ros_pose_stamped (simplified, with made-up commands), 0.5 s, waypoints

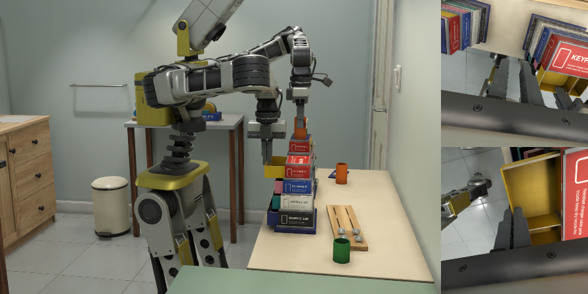R 290 -18 190, 0 1 -100, 98 19 0, 1. L 353 137 280, 0 0 -100, 19 -98 0, 17. Base. Camera 733 -1475 577, -37 90 -22, 93 37 -2
right_pose: {position: {x: 0.2896, y: -0.0177, z: 0.1898}, orientation: {x: -0.637, y: -0.771, z: -0.004, w: 0.001}}
right_gripper: {position: 0.0014}
left_pose: {position: {x: 0.3528, y: 0.1366, z: 0.2795}, orientation: {x: 0.995, y: 0.096, z: 0.000, w: 0.001}}
left_gripper: {position: 0.0168}
base: {forward: 0.0000, left: 0.0000, turn_left: 0.000}

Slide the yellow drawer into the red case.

right_pose: {position: {x: 0.3186, y: -0.0117, z: 0.1898}, orientation: {x: -0.637, y: -0.771, z: -0.004, w: 0.001}}
right_gripper: {position: 0.0000}
left_pose: {position: {x: 0.3526, y: 0.1365, z: 0.2796}, orientation: {x: 0.995, y: 0.096, z: 0.000, w: 0.001}}
